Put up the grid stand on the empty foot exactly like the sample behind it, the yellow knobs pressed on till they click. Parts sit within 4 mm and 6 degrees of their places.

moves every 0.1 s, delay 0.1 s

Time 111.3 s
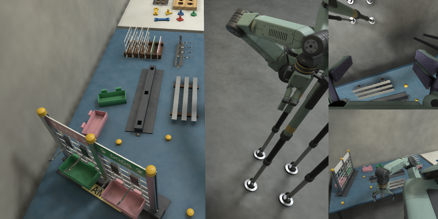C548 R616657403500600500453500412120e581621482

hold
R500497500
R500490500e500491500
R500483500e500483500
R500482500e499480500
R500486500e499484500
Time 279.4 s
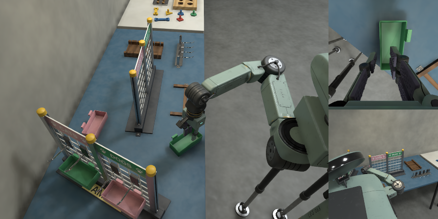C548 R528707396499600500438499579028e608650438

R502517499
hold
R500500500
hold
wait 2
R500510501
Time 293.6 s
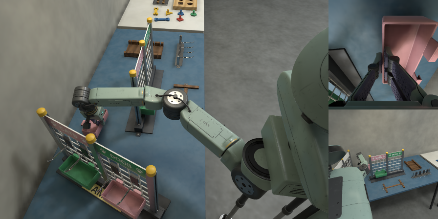C548 R425714421505596526402499521002e514654401

R540479470499499499500
R540480469e531487517
R540480469e530489515
R541480469499499499500
R540480469
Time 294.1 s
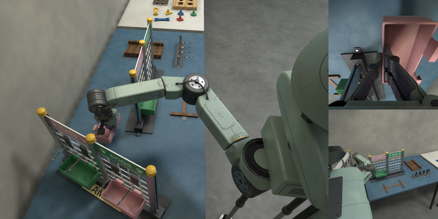C548 R444705406504597526402499520002e529648409

R540481468
R539481469
R540481469
R540481469
R538482470499501499500
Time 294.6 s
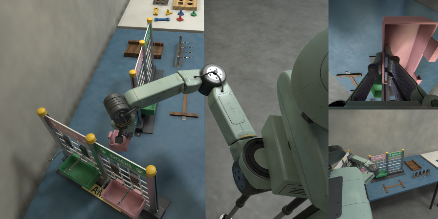C548 R465694389504597526402499519002e544640413

R532485474499502499500
R524489481500502499500
R513495489
hold
hold
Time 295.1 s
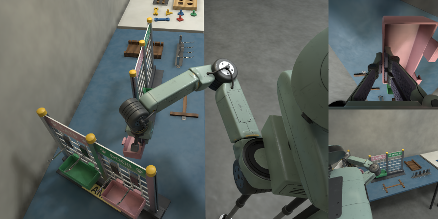C548 R479688378505597526402500521002e551635413

hold
hold
B499498500
B497495500
R500499500 B496491500
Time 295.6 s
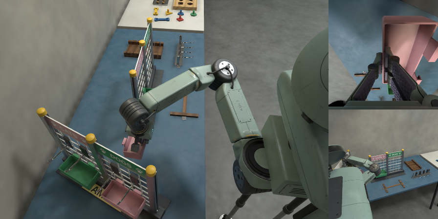C548 R480688378506597525402500521002e551635413

B495487500
B494483500
B492480500
B490477500
B489474500
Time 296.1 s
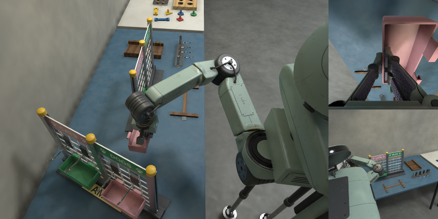C548 R485688387506597525402500521002e556635423

B489471500
B488468500
B486466500
B485464500
B484461500
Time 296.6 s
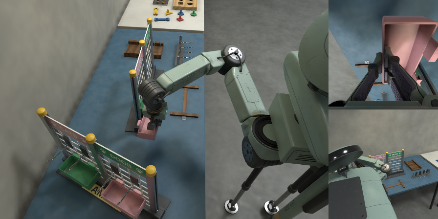C548 R494688403506597525402500521002e565635439

B483459500
B483458500
B482456500
B482456500
B482455500
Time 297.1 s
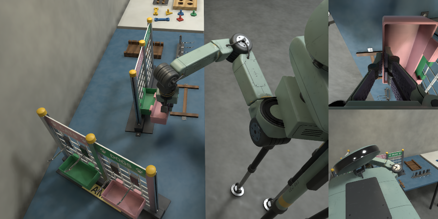C548 R505688422506597525402500521002e575635456

B482455500
B482455500
R500500500 B481454500
B482455500
B482456500
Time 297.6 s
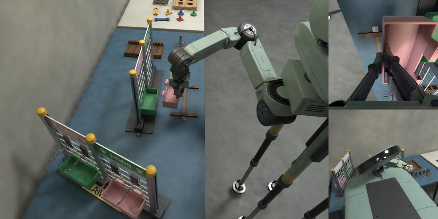C548 R518688445506597525402500521002e588635478

B482457501
B483459500
B484460500
B485463500
B486465500
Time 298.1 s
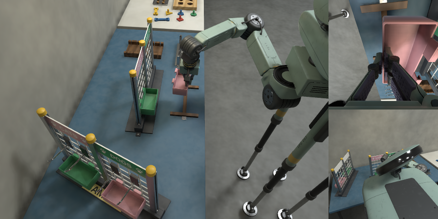C548 R530688466505597525402500521002e600635500

B487468500
B488470500
B489473500
B490476500
B492480500
